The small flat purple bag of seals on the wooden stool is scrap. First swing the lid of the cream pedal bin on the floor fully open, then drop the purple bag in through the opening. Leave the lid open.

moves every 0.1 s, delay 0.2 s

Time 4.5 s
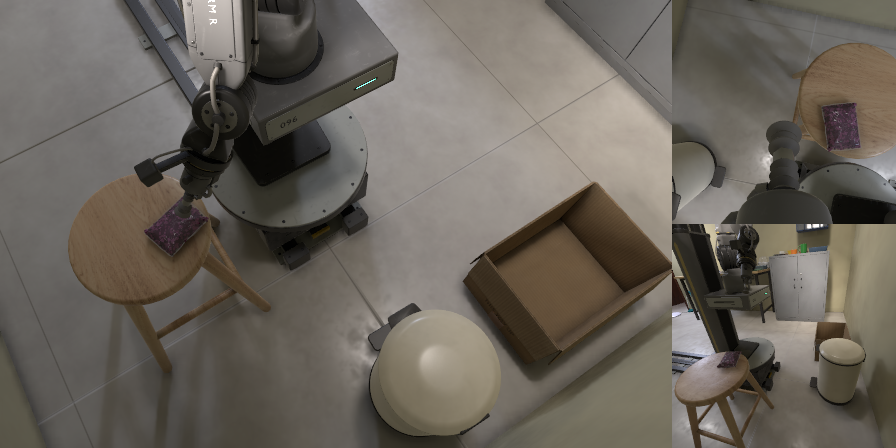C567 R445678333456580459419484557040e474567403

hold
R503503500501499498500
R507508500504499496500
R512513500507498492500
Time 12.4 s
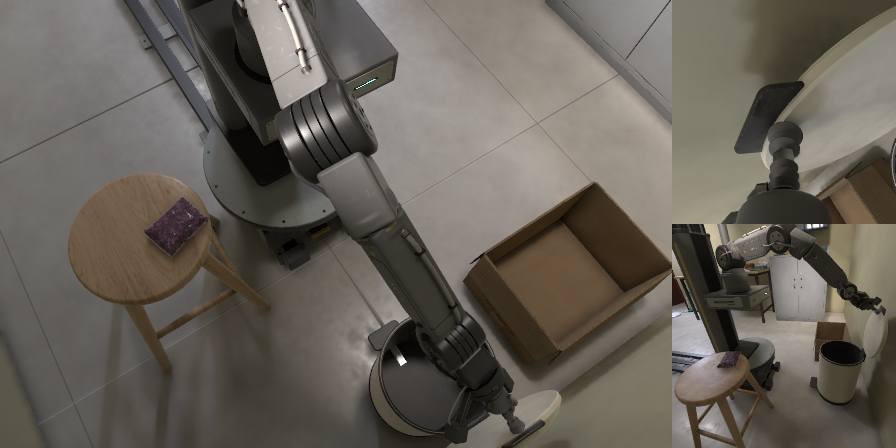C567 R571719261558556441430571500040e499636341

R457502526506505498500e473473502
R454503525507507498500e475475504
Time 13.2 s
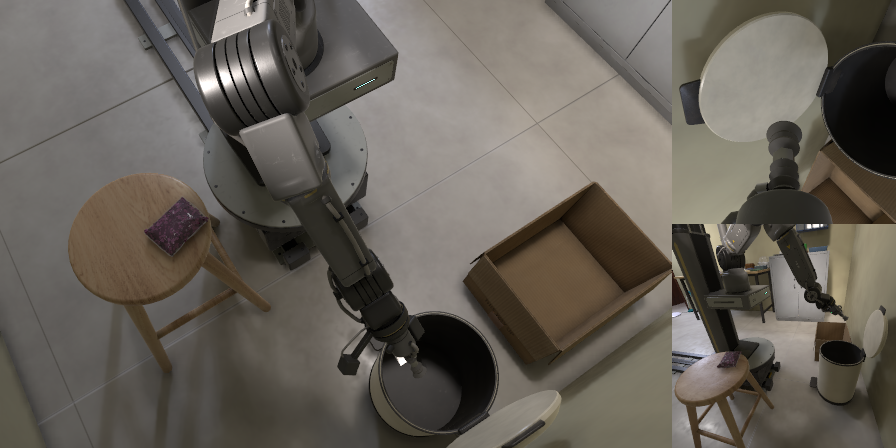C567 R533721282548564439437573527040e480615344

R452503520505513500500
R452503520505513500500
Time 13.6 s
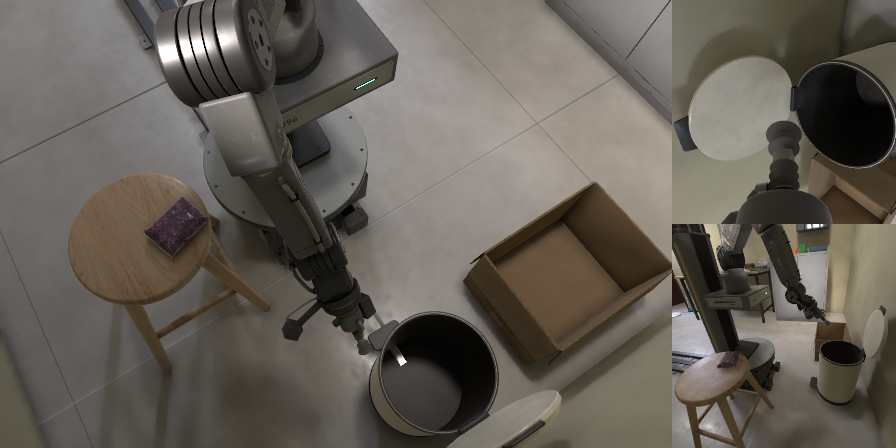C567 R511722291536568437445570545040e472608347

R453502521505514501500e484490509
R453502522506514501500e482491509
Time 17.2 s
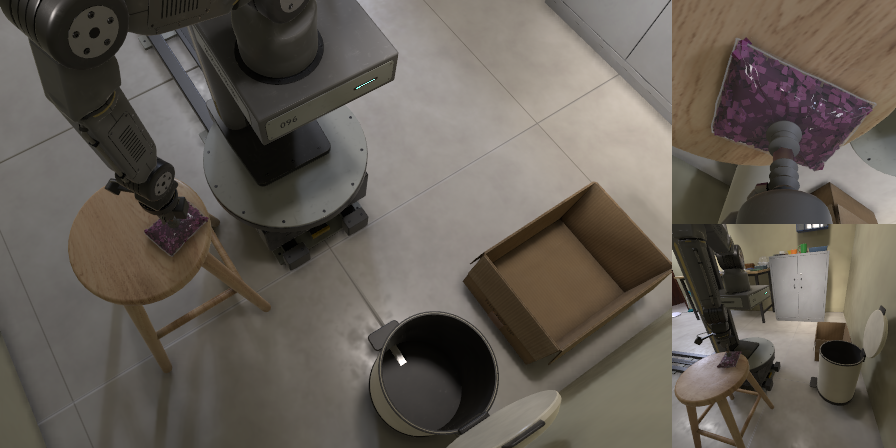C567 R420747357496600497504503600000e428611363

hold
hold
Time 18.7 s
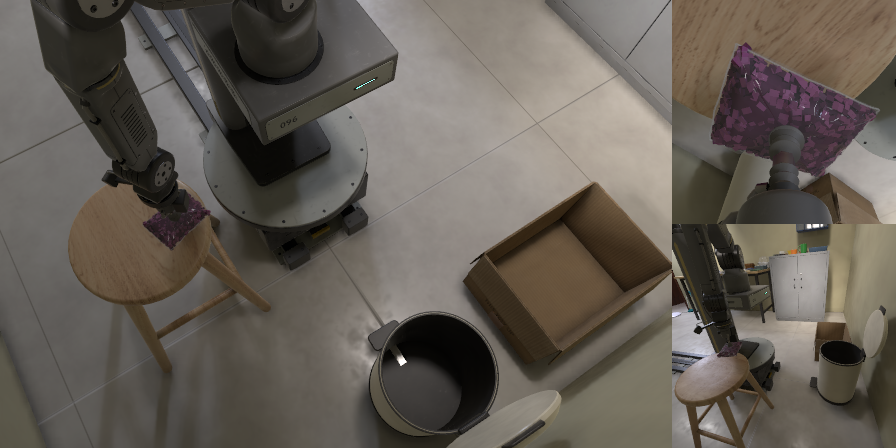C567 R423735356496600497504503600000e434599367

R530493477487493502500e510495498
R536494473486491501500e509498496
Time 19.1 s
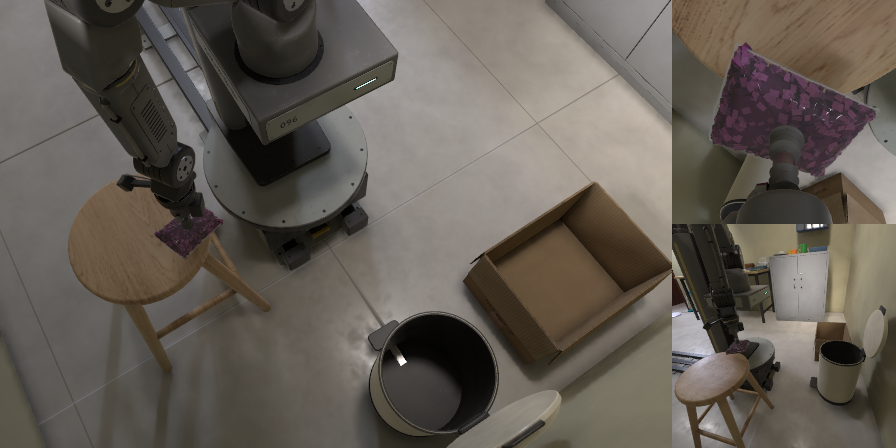C567 R432733349493598481497519598000e439597366

R541497470488487499500
R542497471488487499500
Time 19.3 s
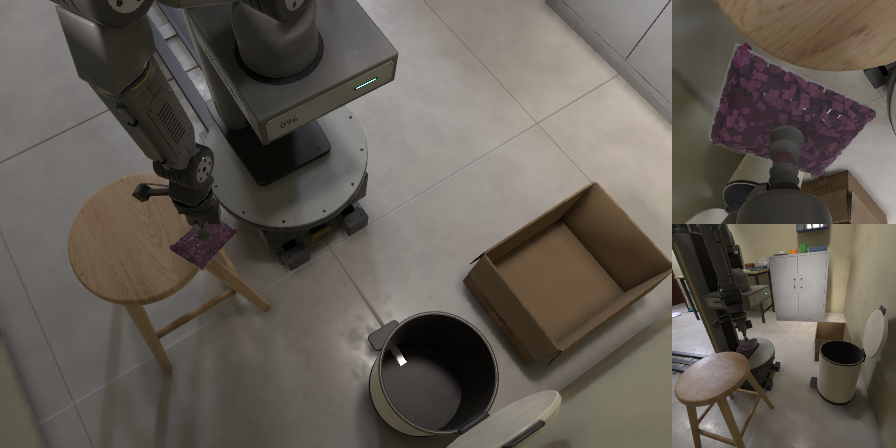C567 R441732342495596471488528595000e442597364

R543498472489487500500e515507487
R543499472490487500500e516508486
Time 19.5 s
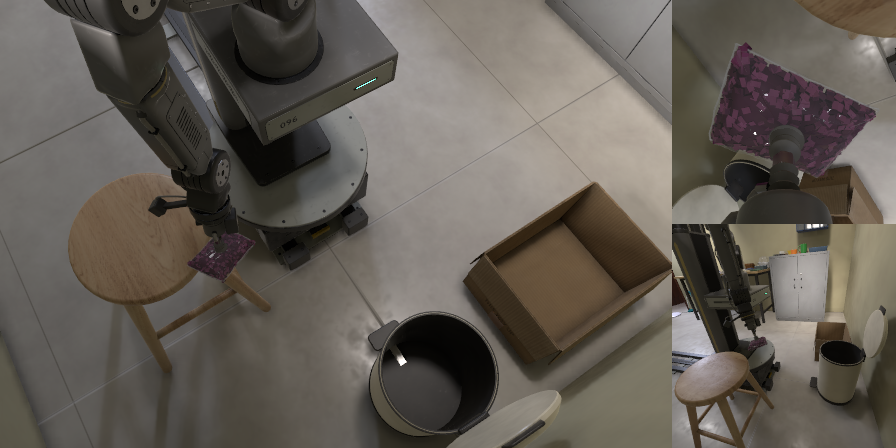C567 R450731336499593462479537591000e445598361

R543499473491486500500
R544499474491486500500
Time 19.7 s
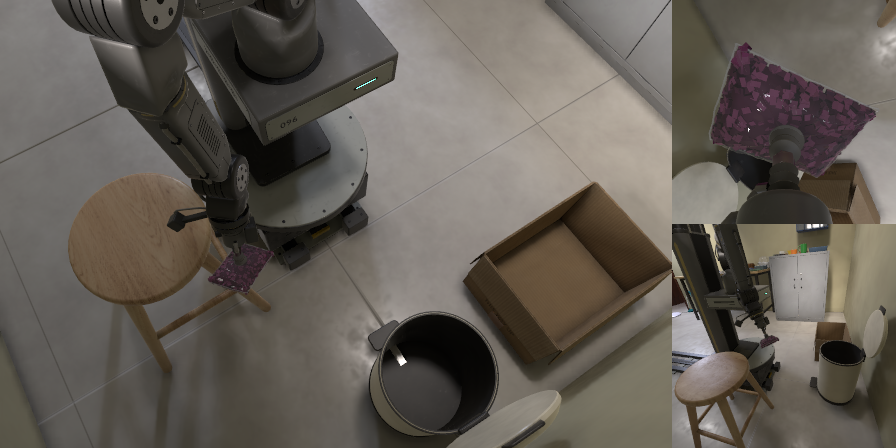C567 R460730329504589455470544585000e449600358

R545499475491486500500
R545500476492487500500
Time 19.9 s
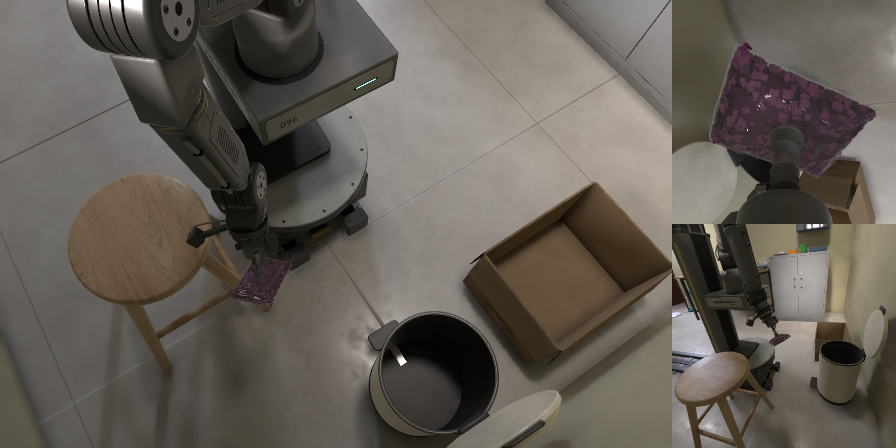C567 R470730323509586450461550578000e453601355

R545500476492487501500e521510489
R546501477492486501500
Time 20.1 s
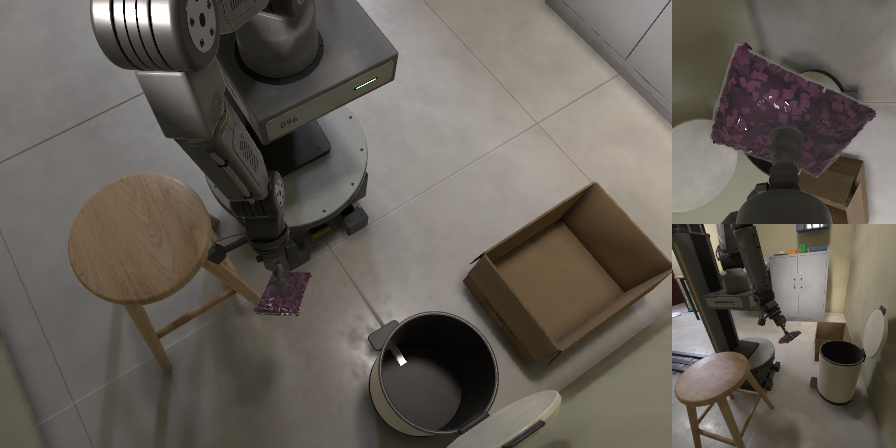C567 R477730319513583446455553572000e459603352

R545501479492487501500
R546502480493487502500
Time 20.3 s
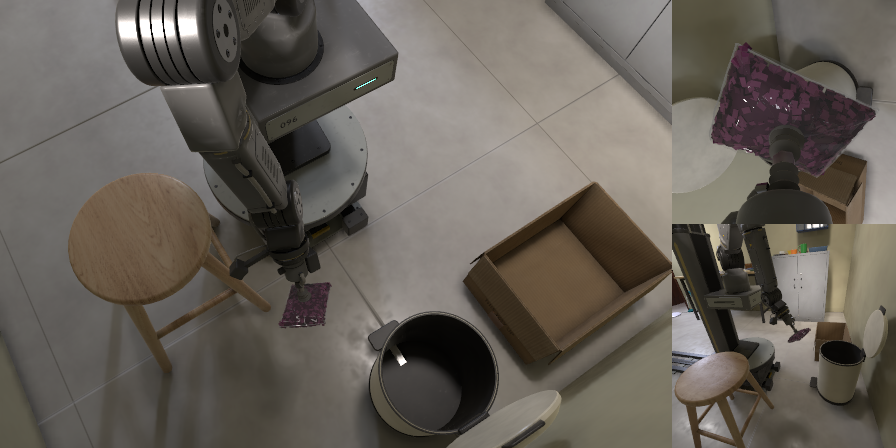C567 R490730312520579442446558561000e464606350

R547503480493486503500
R548504482493486503500e526513493
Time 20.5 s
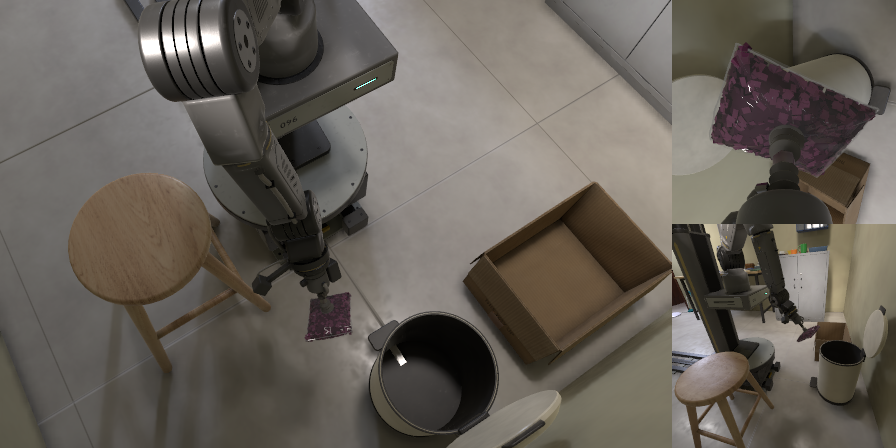C567 R500731307526576440440561552000e469608347

R548505483493487502500
R547508484493487503500
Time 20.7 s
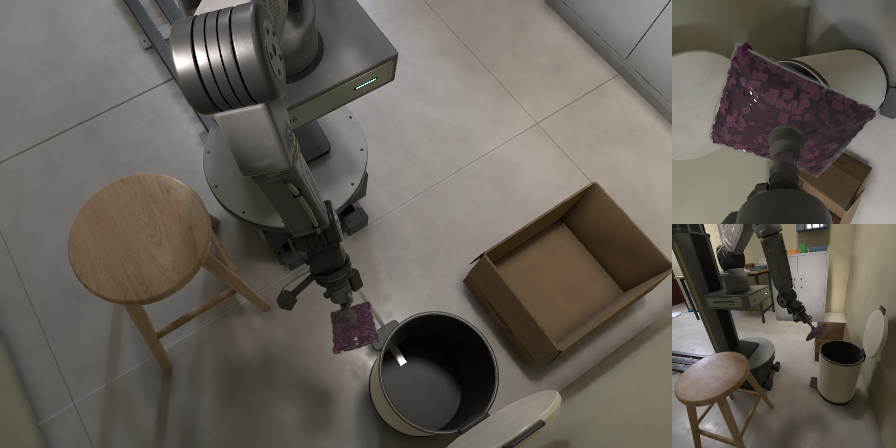C567 R511731303531573439433562542000e476611346

R547511486493487503500
R546516488493488503500
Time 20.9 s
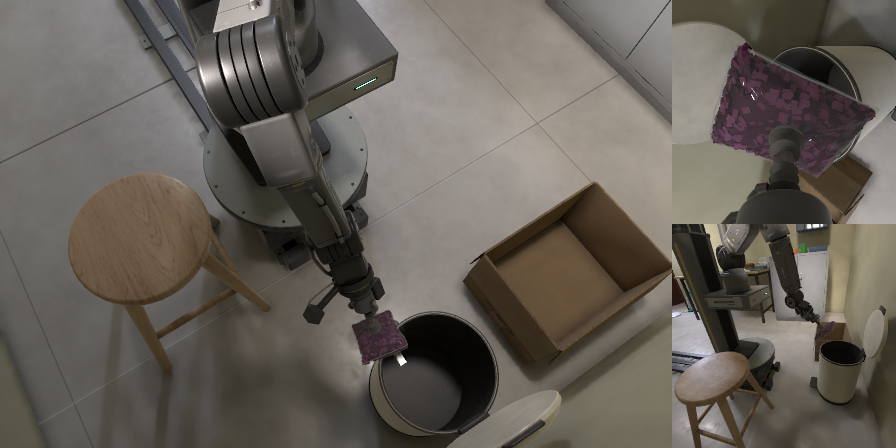C567 R522732299536571439429563531000e482614344

R543522490494488504500e526530495
R537531493495490503500
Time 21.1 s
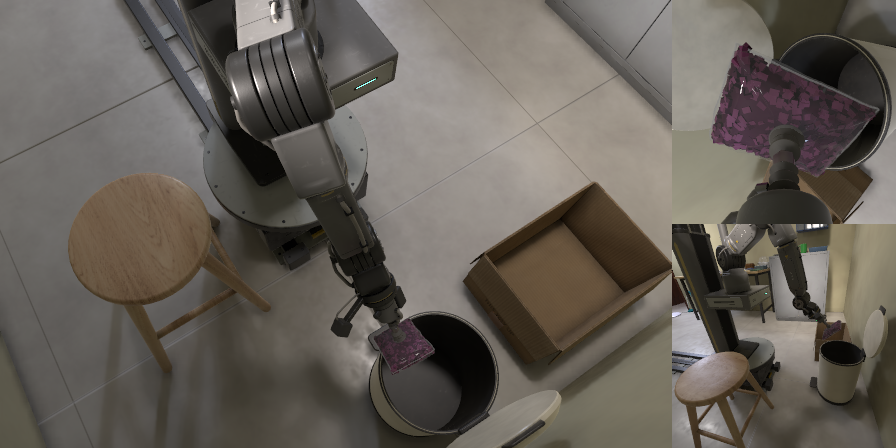C567 R532735296540569439424562520000e489619343

R529538496496493502500
R520545498497495503500
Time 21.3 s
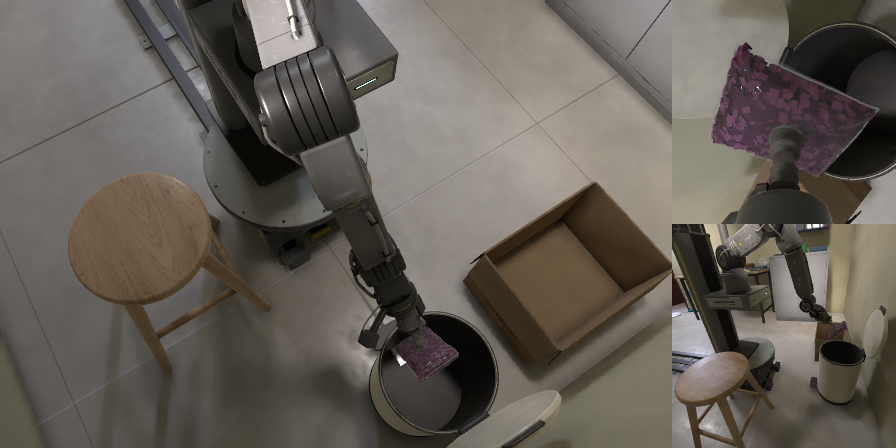C567 R542740293544567440421560510000e495625342

R512549499e513549499
R505550500498500502500
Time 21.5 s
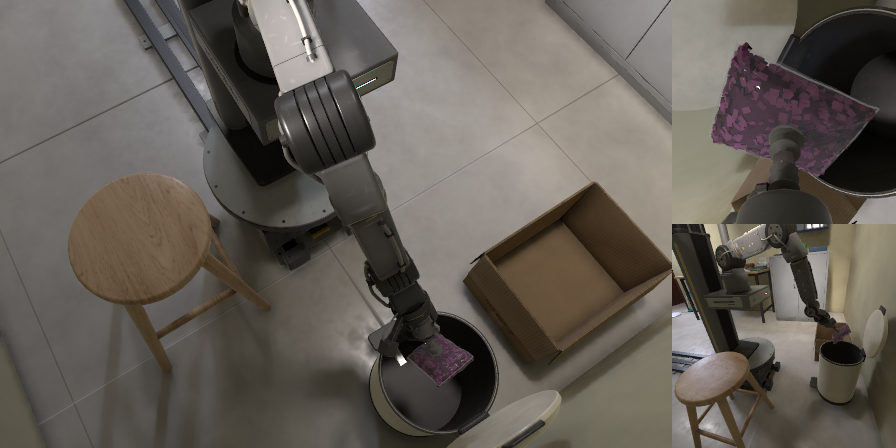C567 R549748292546566441419559504000e500634341

R501548500
R500542500499501502500e506542506
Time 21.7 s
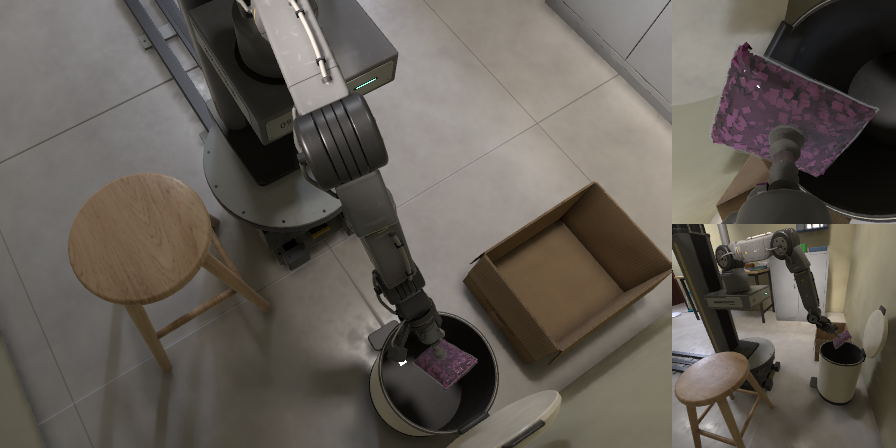C567 R553759292546567441418558501000e504645341

R499535500499501502500e504535507
R499526501499501502500e505527507
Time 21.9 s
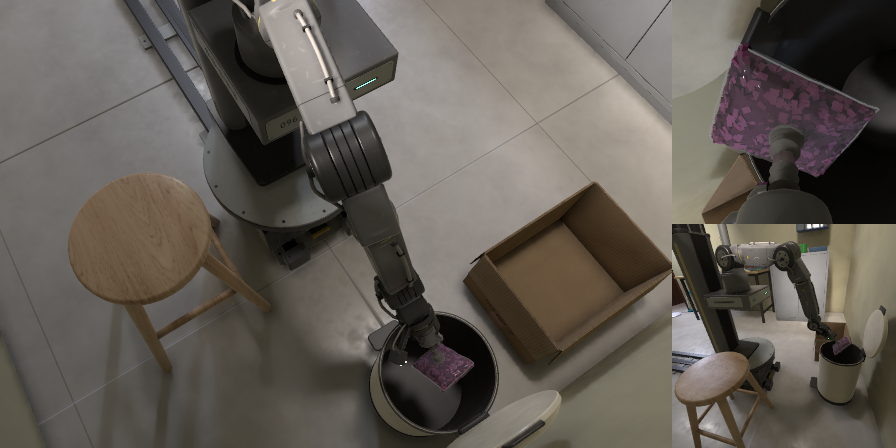C567 R553770292545566440417556500000e506656342

R499517501499501501500e503518505
R499508500
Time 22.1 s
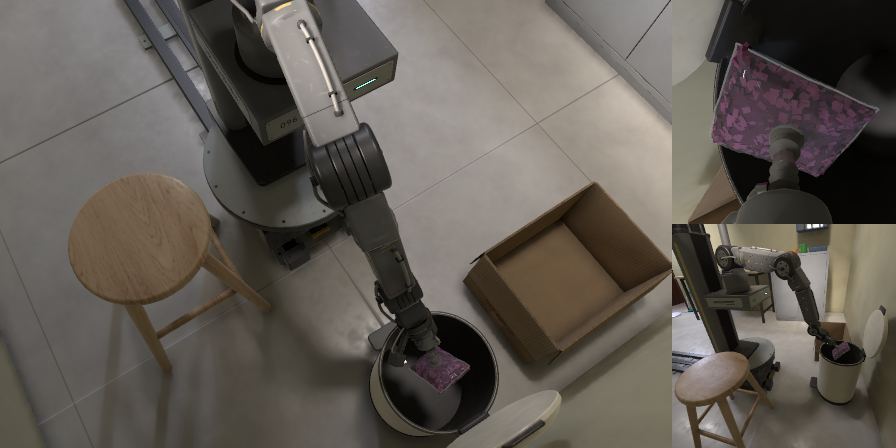C567 R553778292544567440417555500000e507664344

R500503500
R500500500
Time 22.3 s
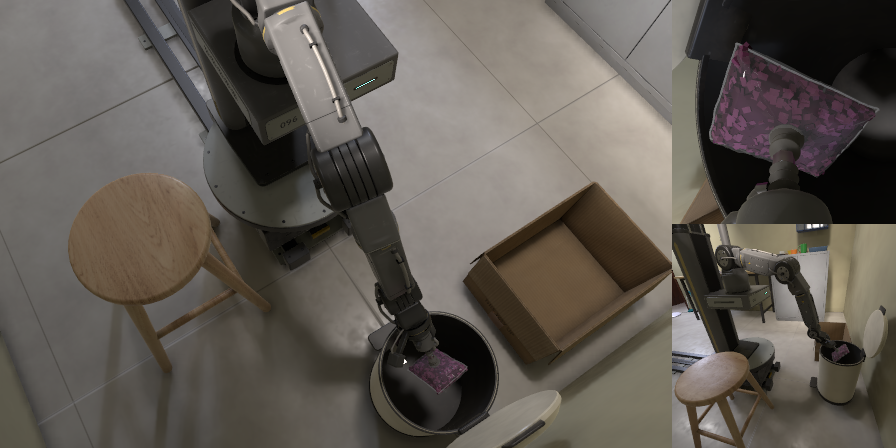C567 R553782292543567439416554501000e508668345

hold
R500499500500500500530
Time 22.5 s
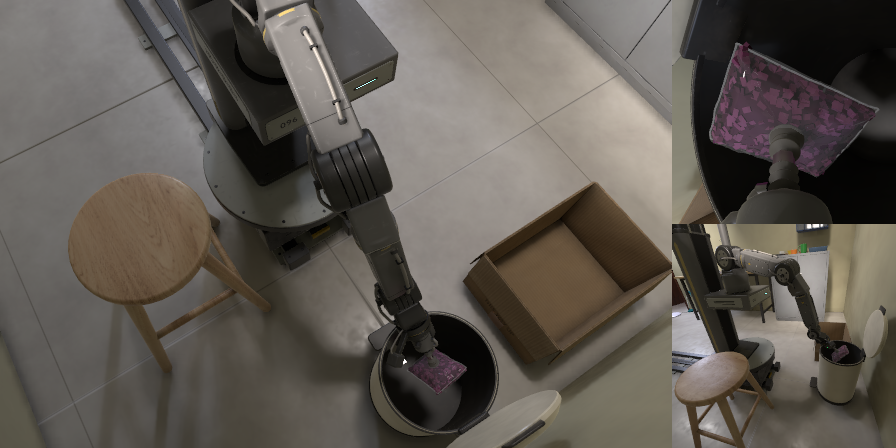C567 R553783292543567439416554501000e508669345

R500496500
R499490501
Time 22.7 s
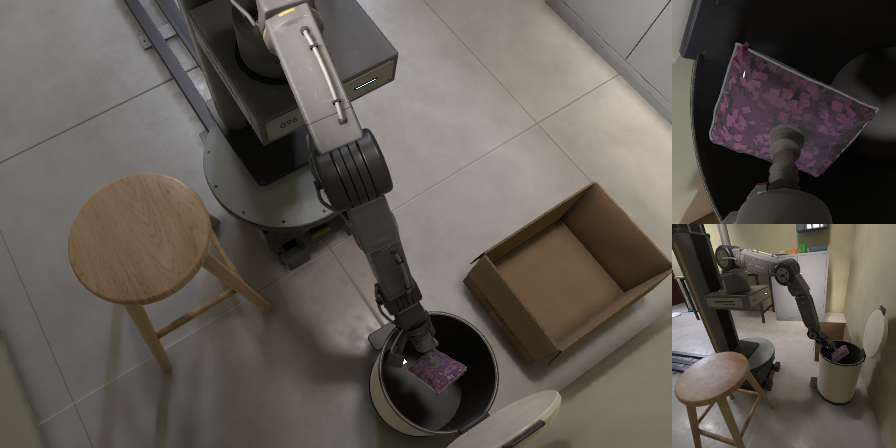C567 R553783292543567439416554501000e508669345

R498481502
R496474505
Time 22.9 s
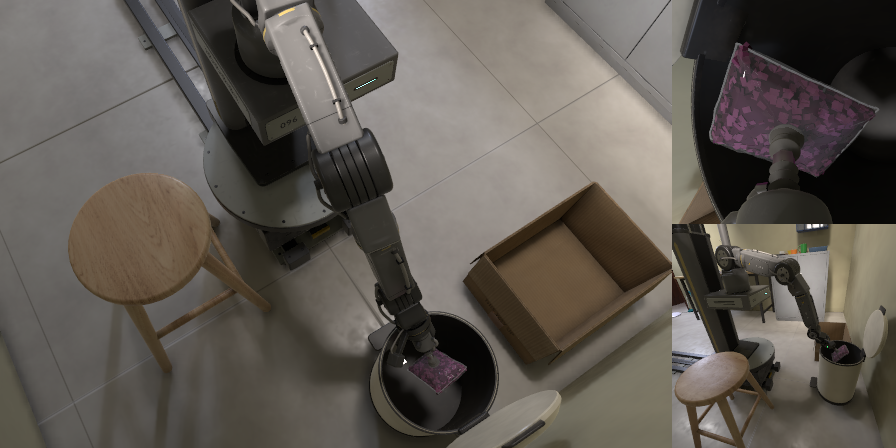C567 R553782292543567439416554501000e508668345

R492465511e497459494
R488459518
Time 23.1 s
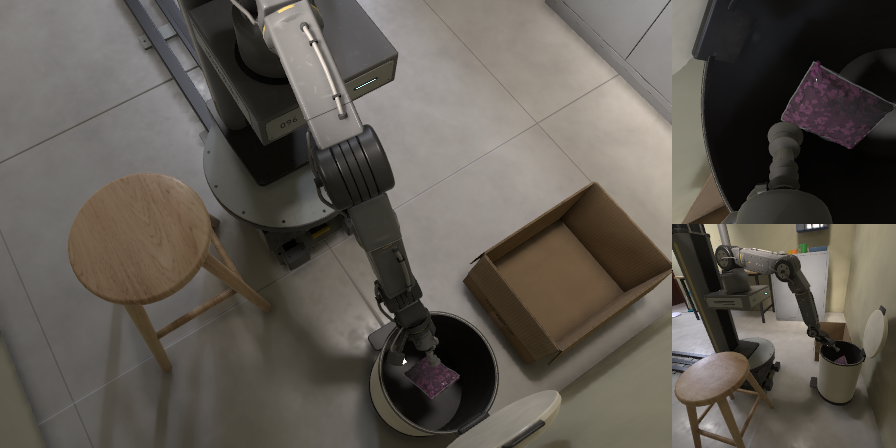C567 R553778292543567439416554501040e508664344

R485458523
R482462526e490457499
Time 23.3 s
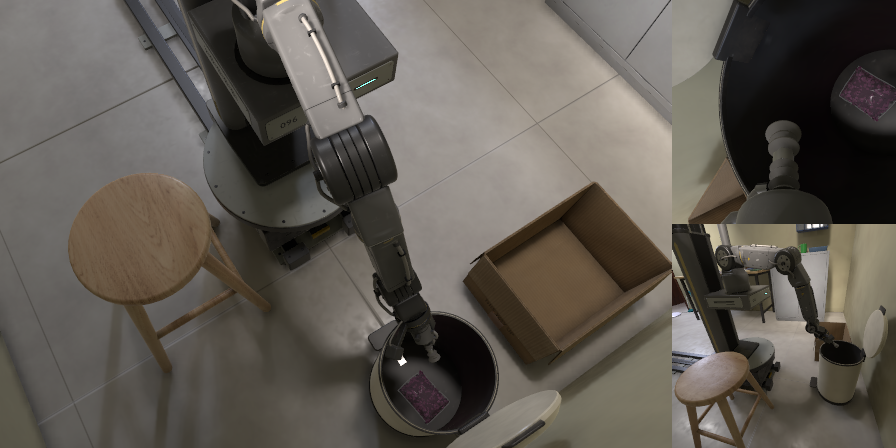C567 R551770295543567439416554501040e507655343

R482468525e488464500
R484474523e491471502
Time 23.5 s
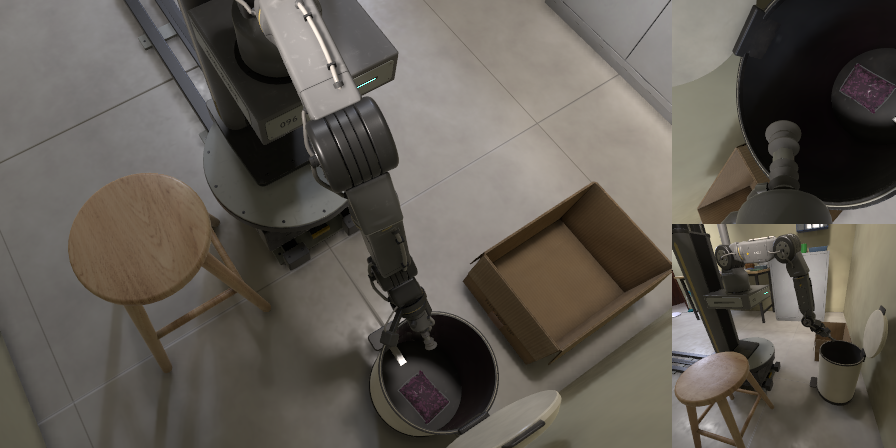C567 R549763299543567439416554501040e507644342

R488482518e494480502
R492489512e495489501
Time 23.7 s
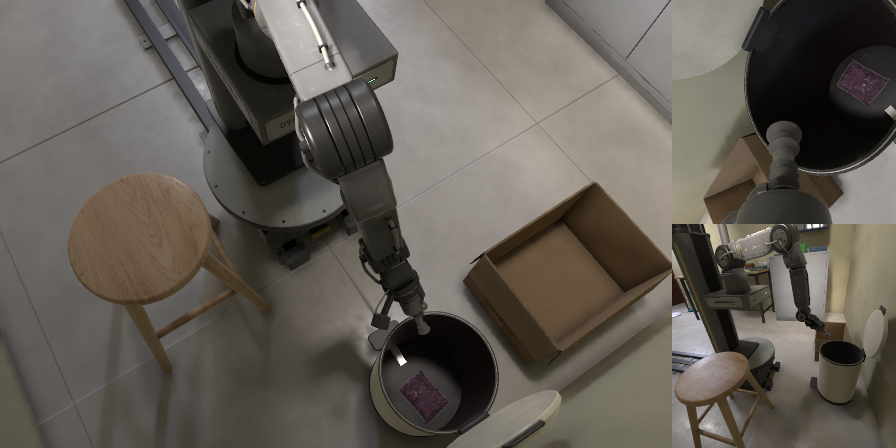C567 R543753306543567439416554501040e504635342

R496495506e499495501
Re499499500
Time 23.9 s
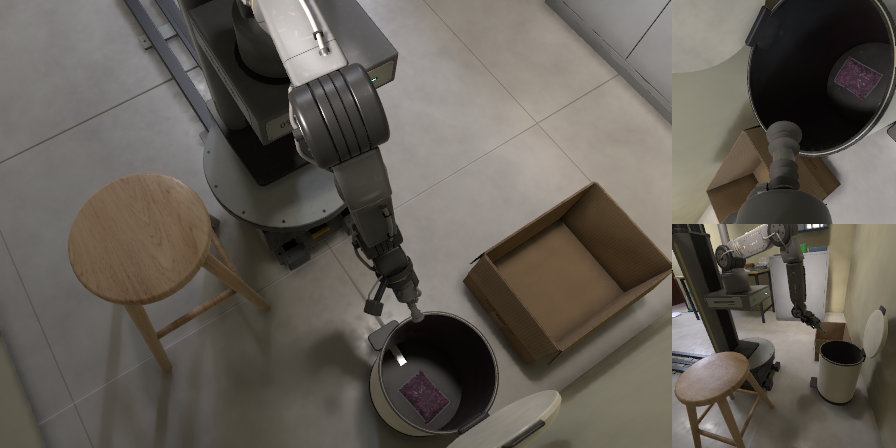C567 R540749310543567439416554501040e503630343

hold
hold
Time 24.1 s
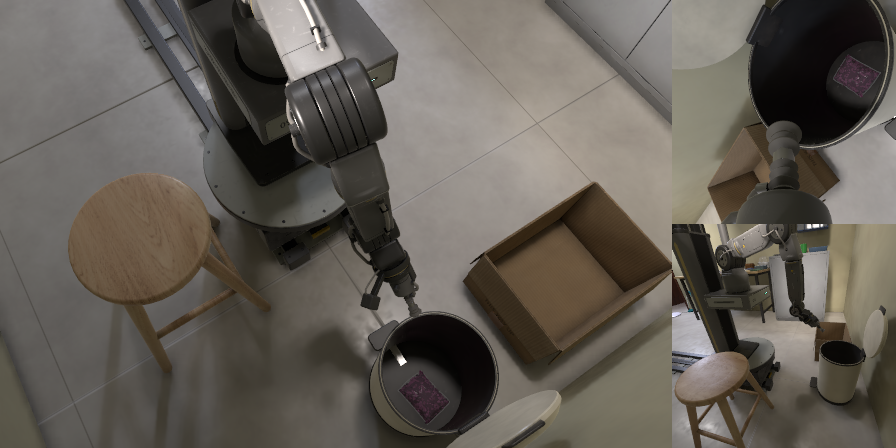C567 R539748311543567439416554501040e502629343

hold
hold
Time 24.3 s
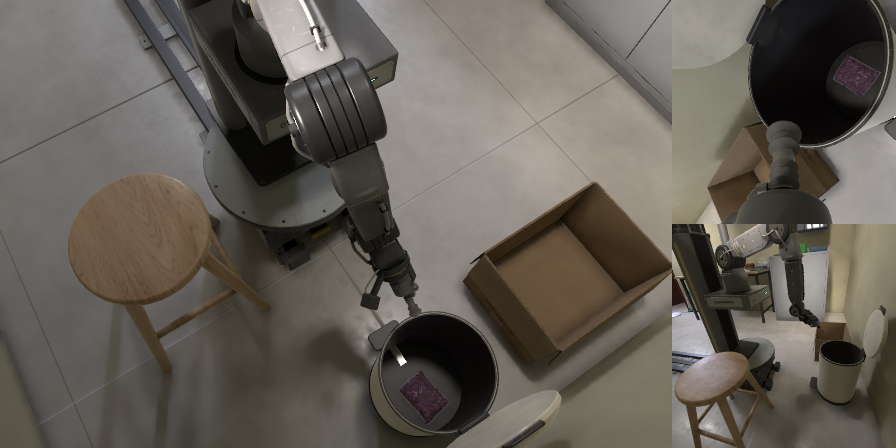C567 R539748311543567439416554501040e502629343

hold
hold
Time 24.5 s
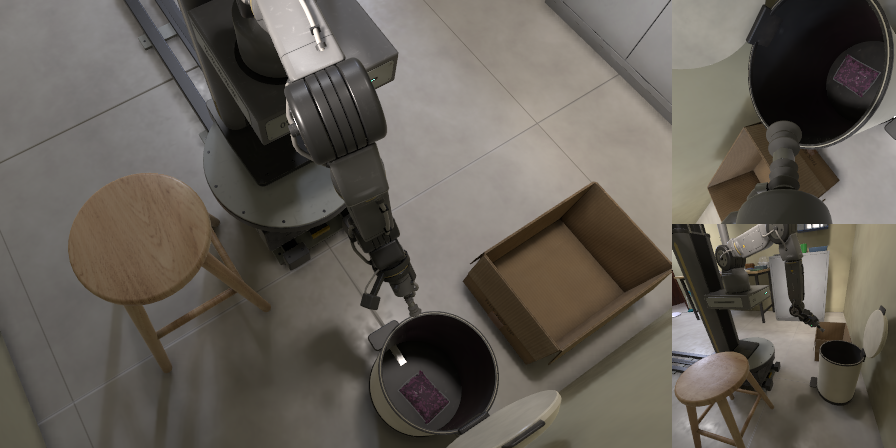C567 R539748311543567439416554501040e502629343

hold
hold
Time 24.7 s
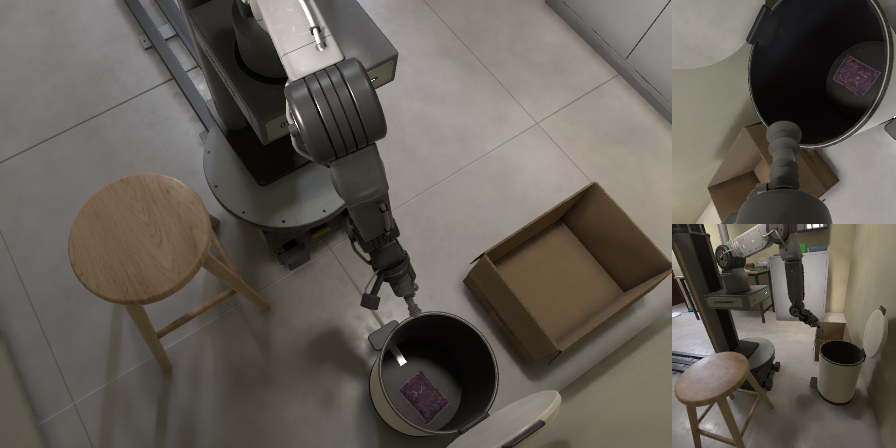C567 R539748311543567439416554501040e502629343

hold
hold
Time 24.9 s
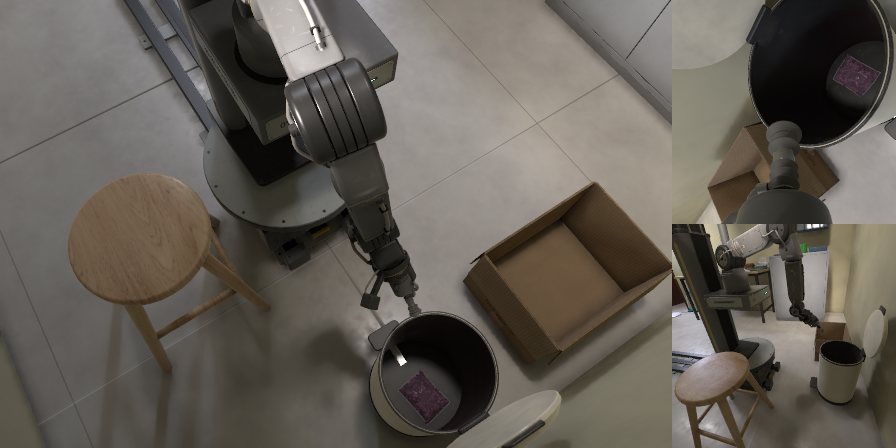C567 R539748311543567439416554501040e502629343

hold
hold
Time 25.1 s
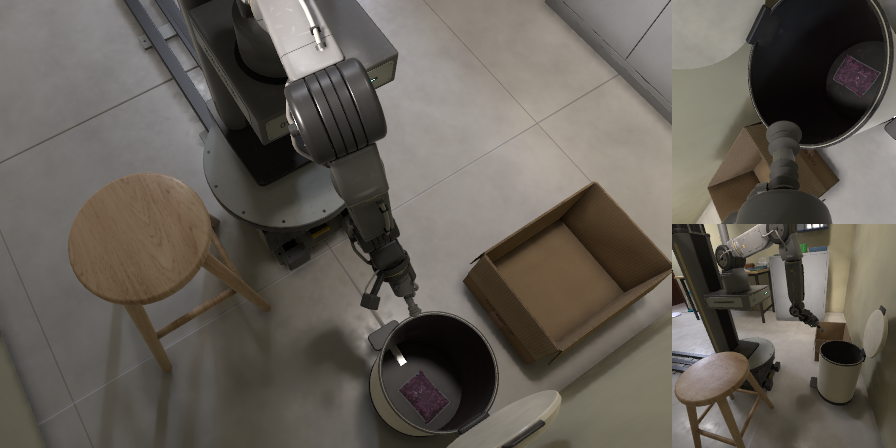C567 R539748311543567439416554501040e502629343

done
